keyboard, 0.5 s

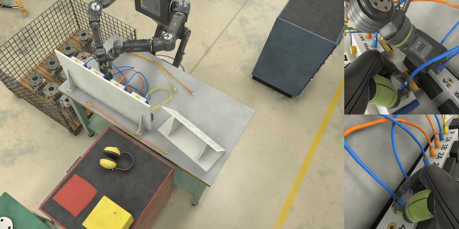R -422 1690 1157, -48 82 -33, 80 26 -53, 2, tips 16 34 124, 19 58 126, 7 45 63, -10 43 56, -22 42 51. L -377 1528 1126, -15 79 -60, 80 -26 -54, 1, tips 16 -36 124, 16 -60 125, 7 -45 63, -10 -43 56, -22 -42 51. Base. Camera 2550, 3 88 48, 100 -3 0

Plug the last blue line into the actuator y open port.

R> a2 f1 s4 k7 q2 j5 x2 thumb 2 10 -6 index 1 -9 -6 L> a4 s5 k1 e1 j1 x1 thumb 0 -4 -3 index 1 4 -4
